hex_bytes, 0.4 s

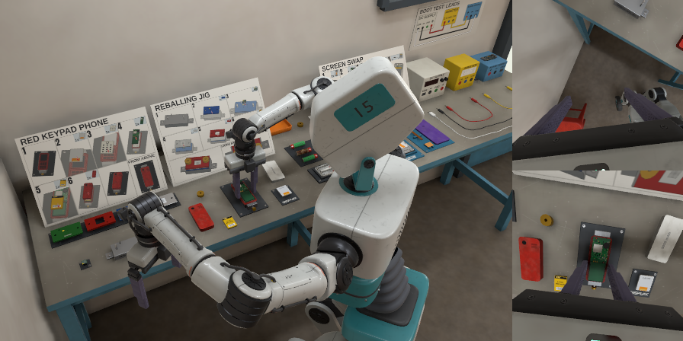R -31 1125 1213, 0 100 0, 89 0 46, 49. L -234 993 735, 0 100 0, 46 0 89, 128. Base. Camera 1166, 0 65 76, 100 -1 0

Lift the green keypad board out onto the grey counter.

8008007F5800800800BED800800800800800800000800800800
